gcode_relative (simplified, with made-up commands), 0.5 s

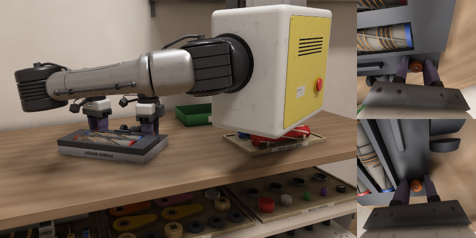R 368 94 46, 0 -1 -100, 42 -91 0, 35. L 555 166 46, 0 0 -100, 100 7 0, 35. Base. Camera -332 734 352, 64 -72 -27, -75 -66 -3

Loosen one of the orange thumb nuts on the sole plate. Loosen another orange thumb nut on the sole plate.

T1 G91 G1 X0.2 Y0.2 Z0.0 A0.0 B0.0 C-59.3 S35.8
T2 G91 G1 X0.3 Y0.2 Z-0.3 A0.4 B-0.2 C-59.5 S35.2
